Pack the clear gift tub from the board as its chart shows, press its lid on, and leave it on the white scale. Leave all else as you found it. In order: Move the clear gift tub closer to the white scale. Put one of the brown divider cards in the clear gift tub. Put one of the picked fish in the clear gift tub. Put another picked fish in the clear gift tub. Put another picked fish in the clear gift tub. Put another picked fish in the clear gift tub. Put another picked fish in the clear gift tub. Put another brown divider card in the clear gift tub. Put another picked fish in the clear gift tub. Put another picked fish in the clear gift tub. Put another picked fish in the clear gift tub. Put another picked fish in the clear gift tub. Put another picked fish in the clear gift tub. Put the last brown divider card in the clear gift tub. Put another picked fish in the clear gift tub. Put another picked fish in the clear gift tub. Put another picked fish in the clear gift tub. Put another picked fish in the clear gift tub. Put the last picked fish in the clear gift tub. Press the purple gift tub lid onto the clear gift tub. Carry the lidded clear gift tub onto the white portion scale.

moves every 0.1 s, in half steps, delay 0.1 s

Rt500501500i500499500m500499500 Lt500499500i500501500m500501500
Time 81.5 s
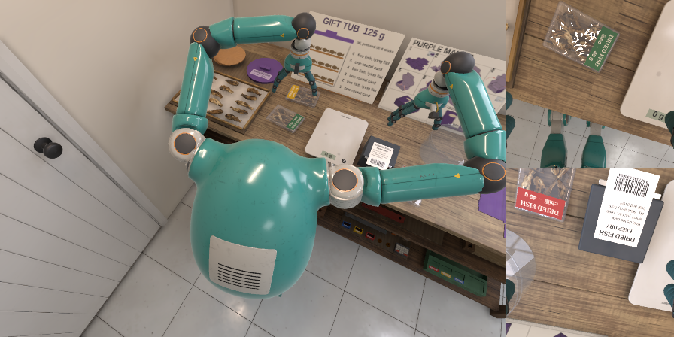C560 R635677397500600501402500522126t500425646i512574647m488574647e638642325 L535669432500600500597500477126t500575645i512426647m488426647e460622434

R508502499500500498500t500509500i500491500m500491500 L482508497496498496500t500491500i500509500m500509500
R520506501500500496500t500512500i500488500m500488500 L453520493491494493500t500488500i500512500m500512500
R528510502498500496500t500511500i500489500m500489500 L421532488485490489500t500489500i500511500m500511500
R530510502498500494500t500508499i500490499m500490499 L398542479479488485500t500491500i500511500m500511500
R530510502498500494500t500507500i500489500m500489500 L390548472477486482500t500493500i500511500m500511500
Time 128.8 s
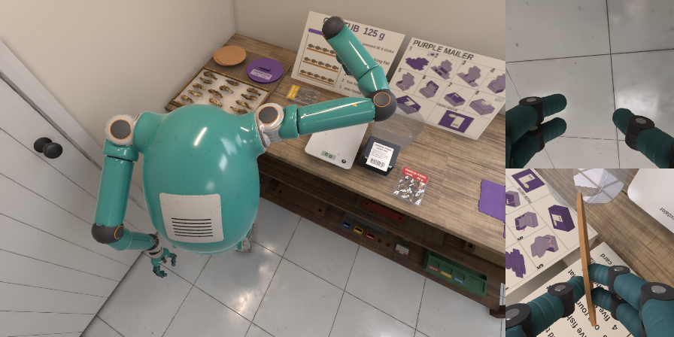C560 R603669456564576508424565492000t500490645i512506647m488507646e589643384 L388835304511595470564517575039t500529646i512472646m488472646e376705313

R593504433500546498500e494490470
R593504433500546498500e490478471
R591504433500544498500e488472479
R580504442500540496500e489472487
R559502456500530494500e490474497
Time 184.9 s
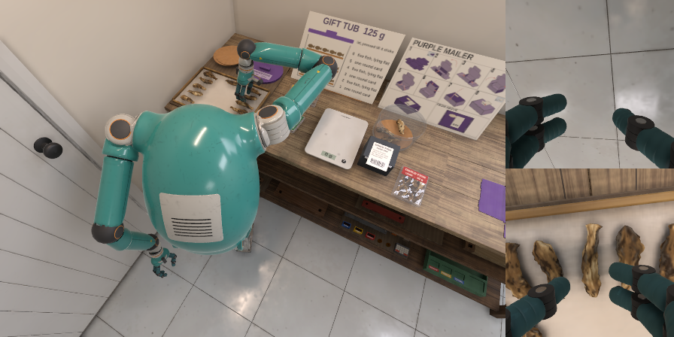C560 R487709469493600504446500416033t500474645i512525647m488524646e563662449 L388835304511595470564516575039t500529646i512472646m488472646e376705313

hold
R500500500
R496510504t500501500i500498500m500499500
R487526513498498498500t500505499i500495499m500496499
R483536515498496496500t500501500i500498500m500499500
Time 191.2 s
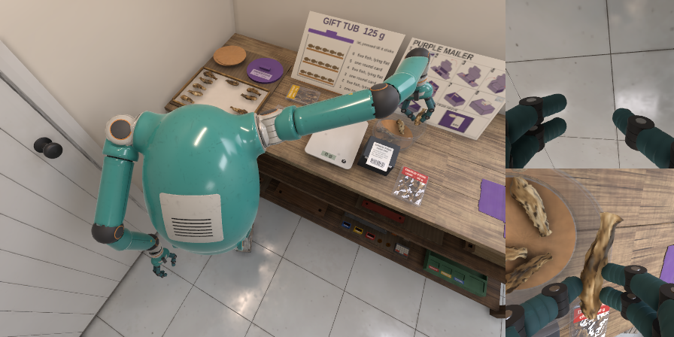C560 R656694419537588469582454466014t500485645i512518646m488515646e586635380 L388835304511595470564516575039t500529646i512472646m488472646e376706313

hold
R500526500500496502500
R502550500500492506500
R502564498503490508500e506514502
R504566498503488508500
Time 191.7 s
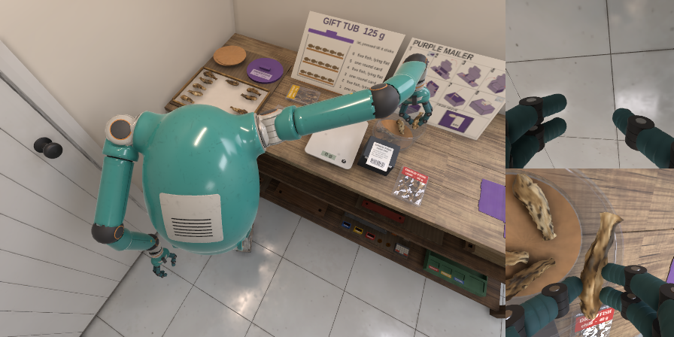C560 R656701418536589471584456469014t500485645i512518646m488515646e586635381 L388835304511595470564516575039t500529646i512472646m488472646e376705313

R504564498503490508500t500507498i500494498m500492497
R504560496502492506500
R502548498502494504500
R502536498
R502528498
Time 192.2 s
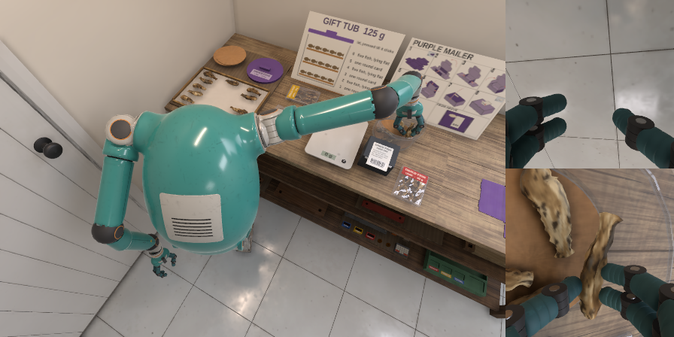C560 R657717418533591475588461475014t500485645i512517646m488515646e588638383 L388835304511595470564517575039t500529646i512472646m488472646e376705313

R502526498
R500516500
hold
hold
Rt500506498i500496499m500495498
Rt500502500i500499500m500498500
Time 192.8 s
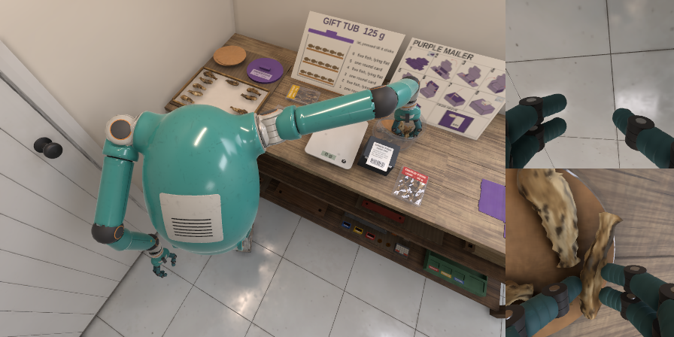C560 R657721418533591475588461474014t500485645i512517646m488515646e588640384 L388835304511595470564516575039t500529646i512472646m488472646e376705313

Rt500499500i500501500m500501500
Rt500498500i500502500m500502500
Rt500497500i500504500m500503500
Rt500496500i500505500m500504500
Rt500491499i500507500m500507500
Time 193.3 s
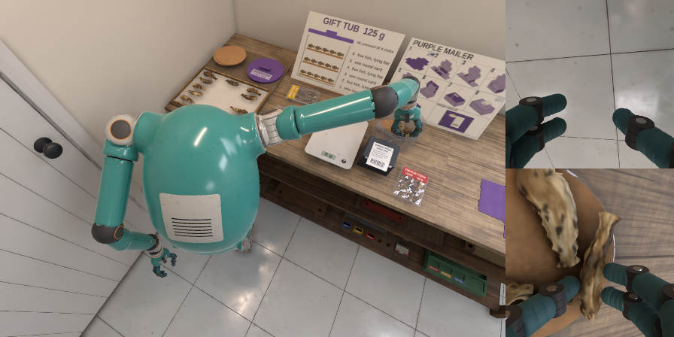C560 R657721418533591475588461474018t500483646i512519646m488517646e588640384 L388835304511595470564516575039t500529646i512472646m488472646e376706313

Ri500504500
Rm500505500
Rt500495500m500504500
R500496500t500495501i500501501m500504501
R500478500
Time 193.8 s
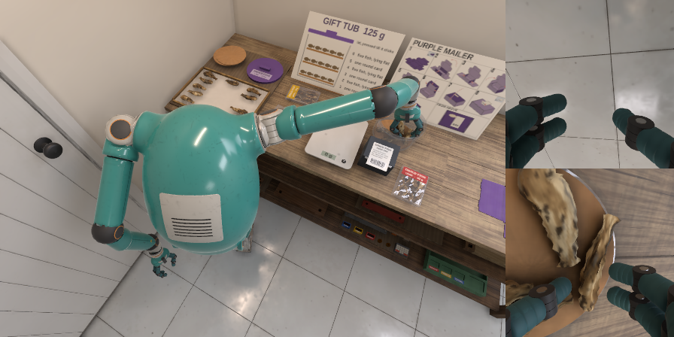C560 R657721418533591475588461474031t500475644i512524646m488523646e588639384 L388835304511595470564516575039t500529646i512472646m488472646e376706313

R500454500t500498501m500503501
R498430502t500501500
R494414504t500502500m500500499e494486476
R482408507500504500500t500502500m500499500e492486474
R467414512504508500500
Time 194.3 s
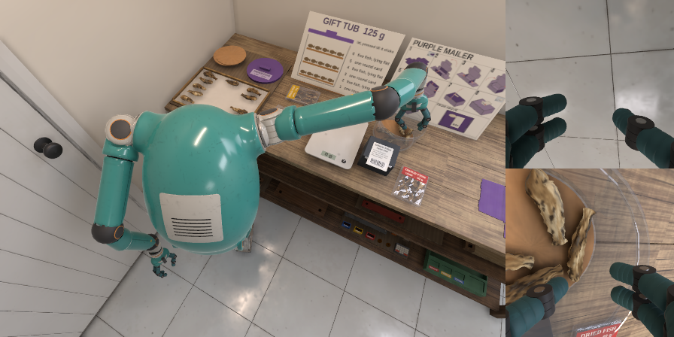C560 R656704418533591475588461474035t500473645i512525647m488526647e587636380 L388835304511595470564517575039t500529646i512472646m488472646e376705313

R429444519508520499500
R394474526514530497500
R376492529516536497500e483480461
R374496527516538499500e488488469
R372500529516538499500e490492479
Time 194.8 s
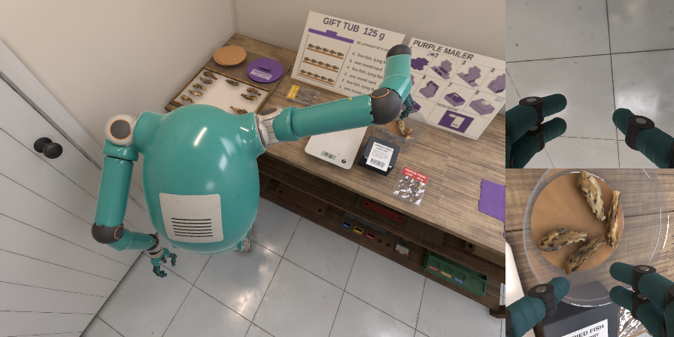C560 R632693424530593478578463450034t500474646i512525647m488525647e583630371 L388835304511595470564516575039t500529646i512472646m488472646e376705313

R372506529516538499500e493494488
R372510531516540501500e496496496
R374514529514540501500e500498506
R374518529514540501500e507504516
R372518529514538501500e512508523
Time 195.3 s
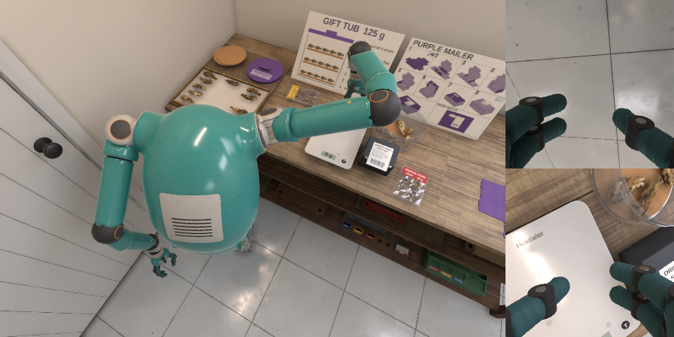C560 R601695431525595482558470424034t500474646i512525647m488525647e581628368 L388835304511595470564516575039t500529646i512472646m488472646e376706313

R372518529514538503500e513512535
R372518529512540503500e517518547
R372516529512540503500e521526563
R372516531512540503500e524534579
R374516531512538503500e521544595
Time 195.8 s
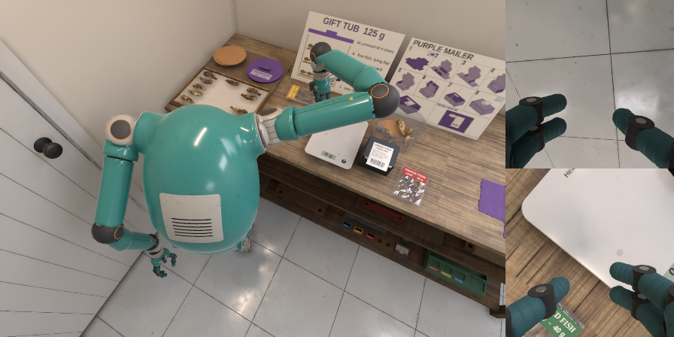C560 R566699438519597486527481405034t500474646i512525647m488525647e585632379 L388835304511595470564516575039t500529646i512472646m488472646e376706313

R374516529510538503500
R374518527510540503500
R374516529510540503500
R376516529510540503500e468566643
R374516529510542503500e448558642
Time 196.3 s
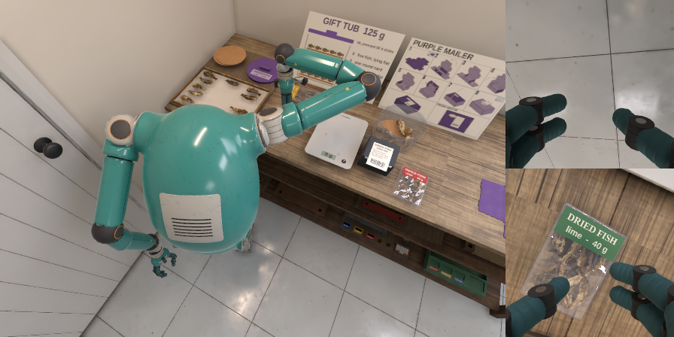C560 R529704446512599491488493401034t500474646i512525647m488525647e587649411 L388835304511595470564517575039t500529646i512472646m488472646e376706313

R376516527508540503500e431548633
R376516529508540505500
R378514529508540505500
R385514524506538504500
R411512518504528504500
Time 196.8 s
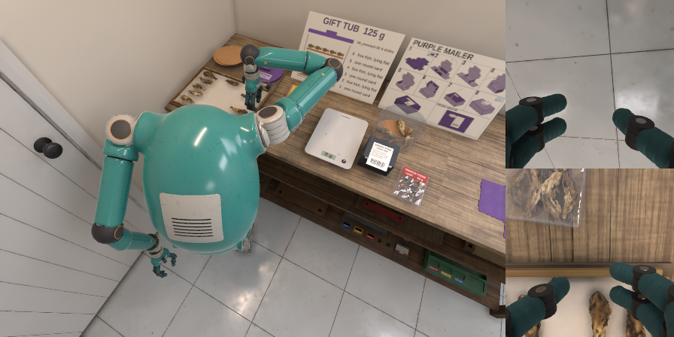C560 R495708454507600496453499412034t500474646i512525647m488525647e567661445 L388835304511595470564516575039t500529646i512472646m488472646e375706313

R439508512504520504500
R470504506
R490502503
hold
hold
R493520511500498500500t500496500i500503500m500504500
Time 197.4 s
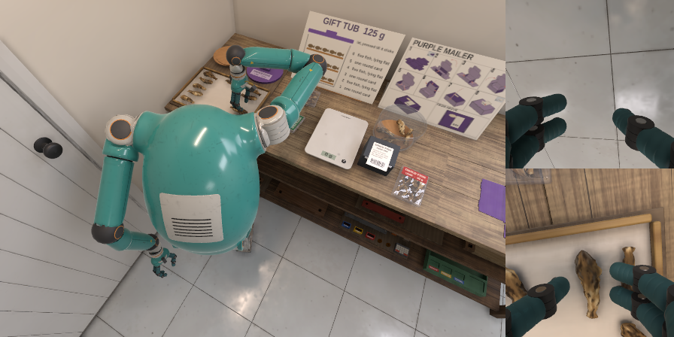C560 R484709456504600497443500418034t500474646i512525647m488525647e554664455 L388835304511595470564517575039t500529646i512472646m488472646e376706313

R483538521500496498500t500495500i500505500m500505500
R485544519
R493538511
R498524506500500500500
R502510504
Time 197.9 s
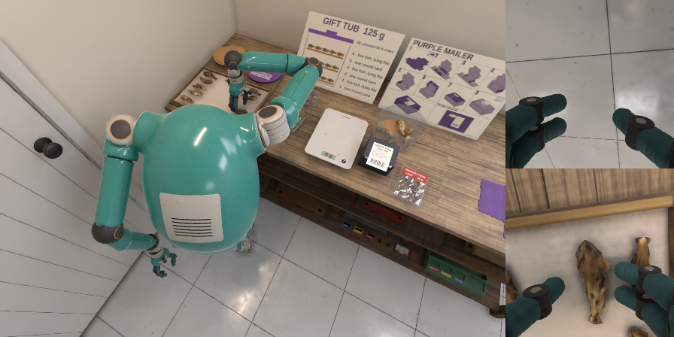C560 R481718460505600497444500417043t500469646i512530647m488529647e552669457 L388835304511595470564517575039t500529646i512472646m488472646e376706313

R502506504
R502510502
R502516502
R500520500
R500514500
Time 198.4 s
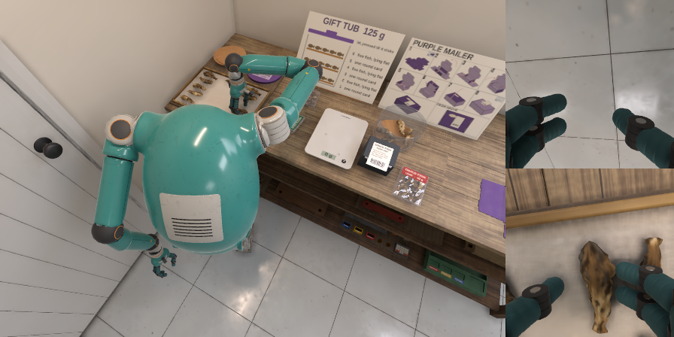C560 R482721461506600497444500417044t500469646i512530647m488530647e552671456 L388835304511595470564516575039t500529646i512472646m488472646e376706313

hold
hold
Rt500505500i500494500m500495500
hold
Rt500505500
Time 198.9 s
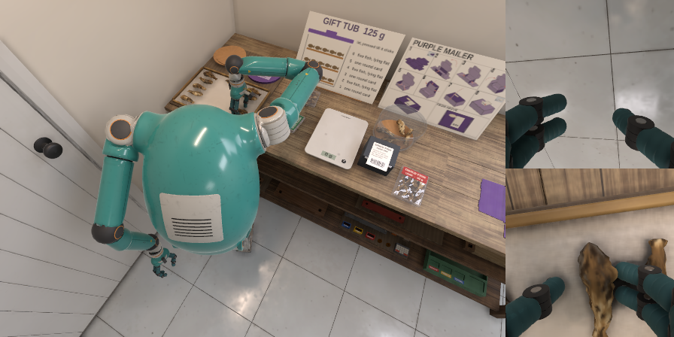C560 R481723461505600497444500417040t500471646i512528647m488529647e552672456 L388835304511595470564516575039t500529646i512472646m488472646e376706313

Rt500505500i500494500m500494500
Rt500505500i500494500m500494500
Rt500505500i500494500
Rt500505500i500494500m500494500
Rt500505500i500494500m500494500
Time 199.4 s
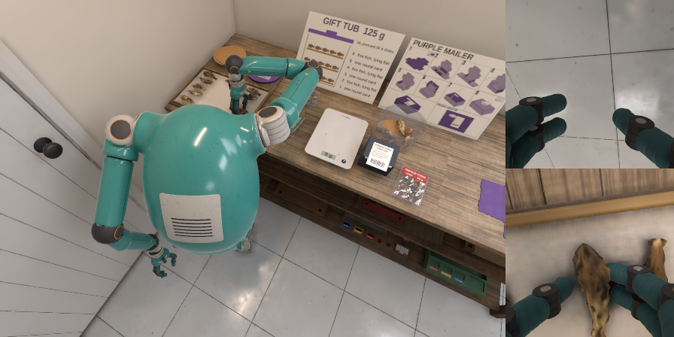C560 R481722460505600496444500417026t500478645i512520647m488525647e552672456 L388835304511595470564516575039t500529646i512472646m488472646e376706313

Rt500505500i500494499m500494499
Rt500505500i500494499m500493499
Rt500505500i500494499m500493499
Rt500499500i500499500
Rt500503499i500498499m500499500
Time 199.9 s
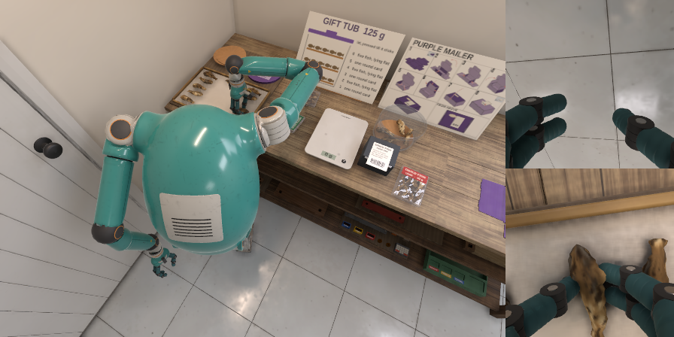C560 R482723461505600497444500417016t500483646i512514647m488520647e552672456 L388835304511595470564516575039t500529646i512472646m488472646e376706313

Rt500506497i500496498m500497499
Rt500510496i500493497m500495498
Rt500510496m500494498
R500486500
R500460500t500508497
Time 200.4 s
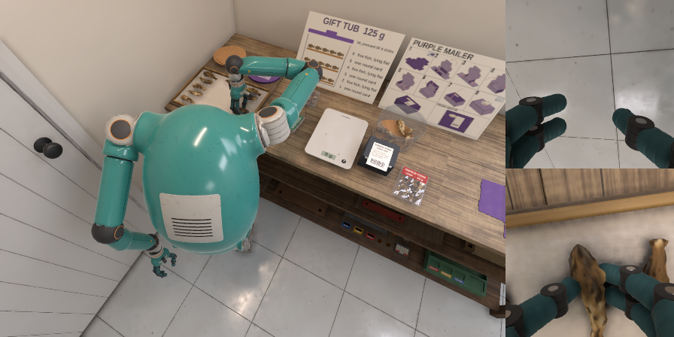C560 R482722461505600496444500417015t500485645i512514647m488519646e552672456 L388835304511595470564516575039t500529646i512472646m488472646e376706313

R516440499500492500500i500492497e512458495
R548438493500478500500e544452473
R581450484500464502500
R609468478500452502500
R623482477498446500500
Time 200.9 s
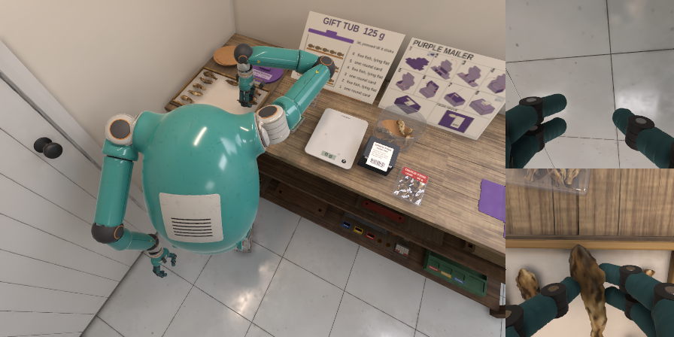C560 R494709458505600498462500408015t500485645i512514646m488519646e561663450 L388835304511595470564517575039t500529646i512472646m488472646e376705313

R627484477500444500500
R627484475500444500500
R627484475500444500500
R627484475500442498500
R629482477500442498500
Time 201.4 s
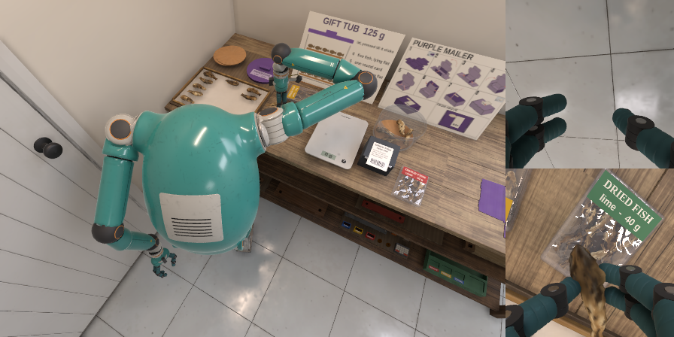C560 R528704452505600501513501401015t500485645i512514646m488519646e586651415 L388835304511595470564516575039t500529646i512472646m488472646e376705313

R627482477500442498500e489412346
R627484477502444498500e474432367
R627484477502444498500e472452388
R629482475500442496500e472468412
R629484475500442496500e477482429
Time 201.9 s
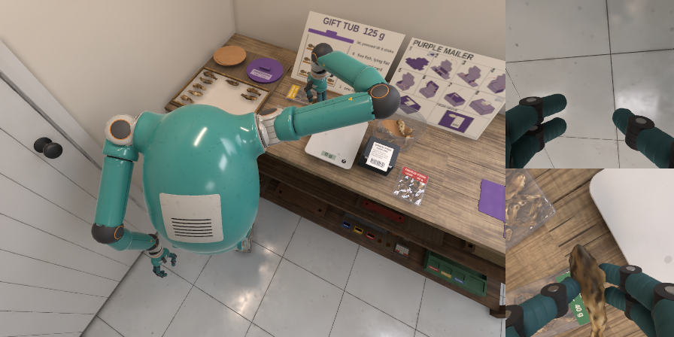C560 R559700447506600504556500417015t500485645i512514646m488519646e584631377 L388835304511595470564516575039t500529646i512472646m488472646e376705313

R627484475502442496500e482494447
R627484477502442496500e489502461
R625484477500442494500e496508476
R627486477500442494500e503512486
R627490475500442494500e508516495
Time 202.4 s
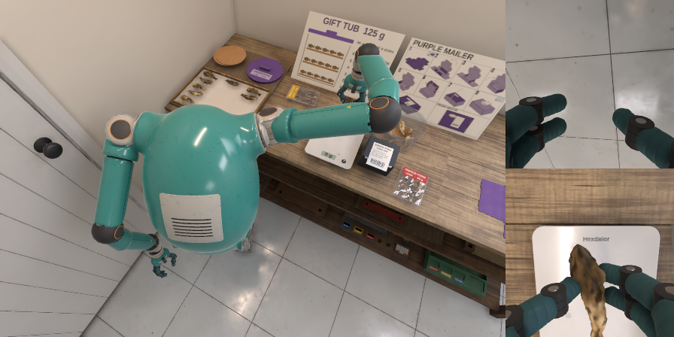C560 R597695440506600508593498462015t500485645i512514646m488519646e580629363 L388835304511595470564516575039t500529646i512472646m488472646e376706313

R627494475499442492500e511518507
R627498477501442492500e515520517
R625502479501442492500e518520529
R623504479499444492500e521524539
R605502480499452492500
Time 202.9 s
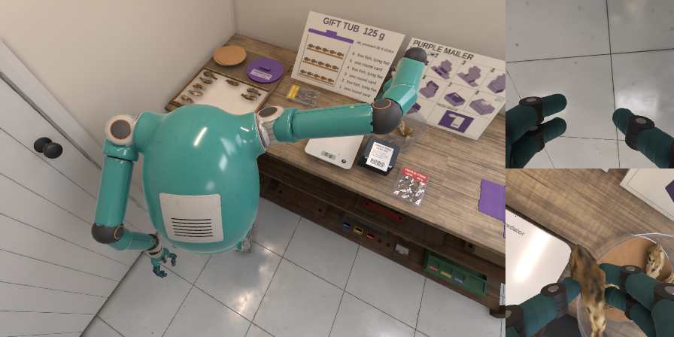C560 R632695434506599512599493514015t500485645i512514646m488519646e584634366 L388835304511595470564516575039t500529646i512472646m488472646e376705313

R577500486500464494500
R546500493500478494500
hold
R502500500500498498500
R500500500
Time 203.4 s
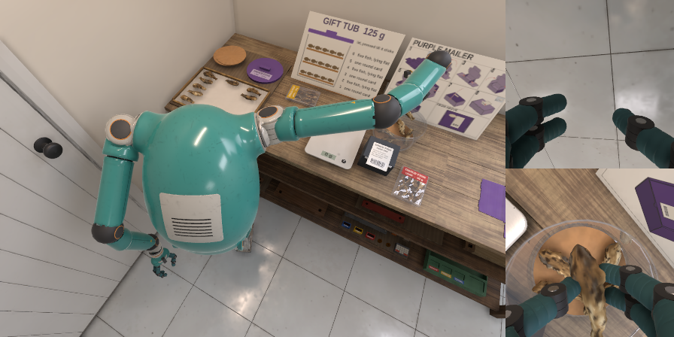C560 R646695431506599513593489536015t500485645i512514646m488519646e587638374 L388835304511595470564516575039t500529646i512472646m488472646e376705313

hold
hold
R500526504
R498552506
R499566508
R499568508
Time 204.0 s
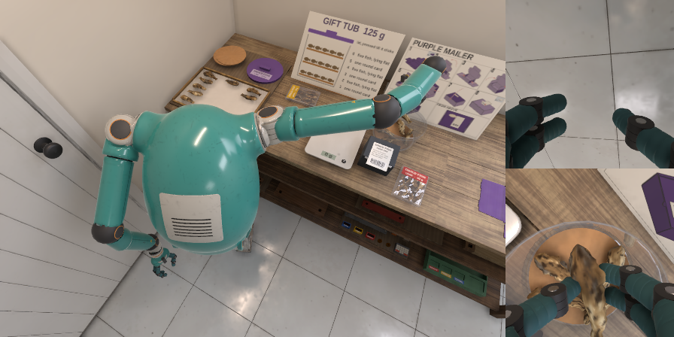C560 R646702432506599513593489536015t500485645i512514646m488519646e587639375 L388835304511595470564517575039t500529646i512472646m488472646e376705313

R498566506
R498562504
R500550504
R498538504
R500530502e502510504
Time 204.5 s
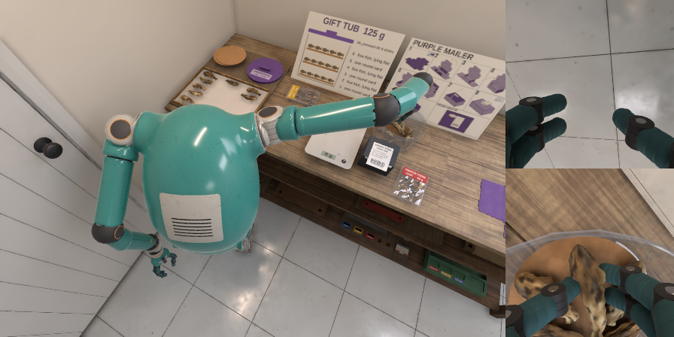C560 R646718434506599513593489536015t500485645i512514646m488519646e589641378 L388835304511595470564517575039t500529646i512472646m488472646e376705313

R500526502
R500514502
hold
hold
Rt500506498i500494498m500495498
Rt500502499i500498499m500498499
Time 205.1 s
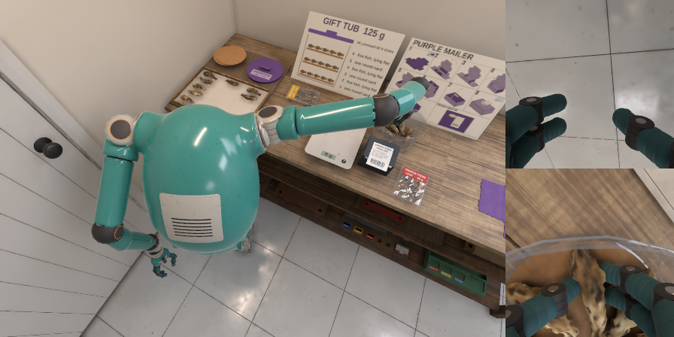C560 R646722434506599513593489536015t500485645i512514646m488519646e589643379 L388835304511595470564516575039t500529646i512472646m488472646e376705313

Rt500499500i500501500m500501500
Rt500498500i500502500m500503500
Rt500497500i500503500m500504500
Rt500496500i500504500m500505500
Rt500494500i500507500
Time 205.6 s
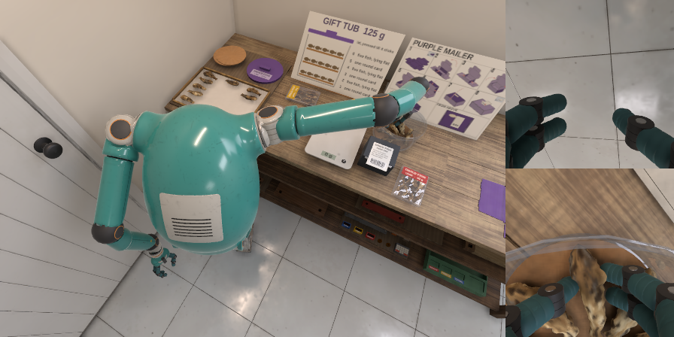C560 R646722434507599513593489536020t500482645i512517647m488522646e589643379 L388835304511595470564516575039t500529646i512472646m488472646e376705313

Rm500501500
hold
Rt500498500
R500498500
R500480500
R500456500
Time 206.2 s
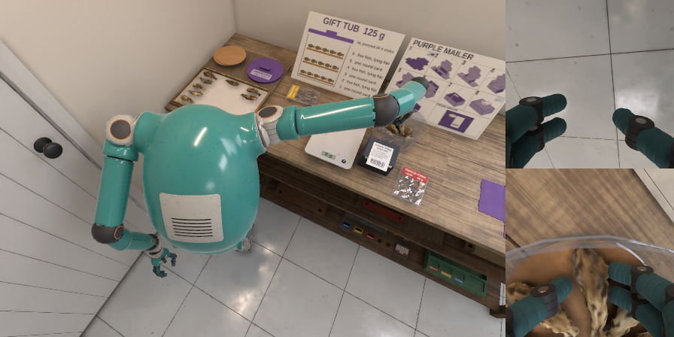C560 R646722434506599513593489536030t500476645i512523647m488524646e589642379 L388835304511595470564516575039t500529646i512472646m488472646e376705313

R500432498
R500416496
R498408496
R490410501500502502500
R456434525500508506500e495494488
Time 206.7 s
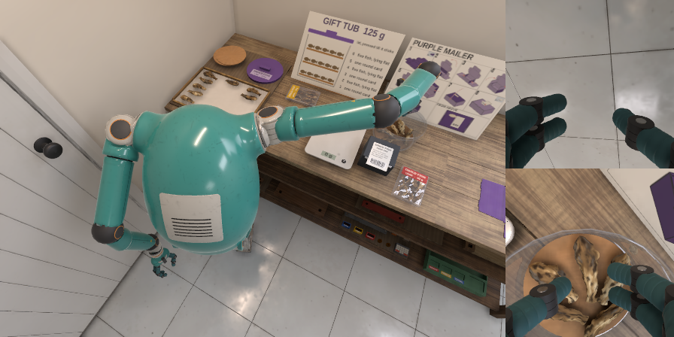C560 R646704434507599513593489536031t500475645i512523647m488524646e588639375 L388835304511595470564516575039t500529646i512472646m488472646e376705313

R421464552503516508500
R403484567505520510500
R397494570505520512500
R397500572505520514500
R397502572505520514500e505506518
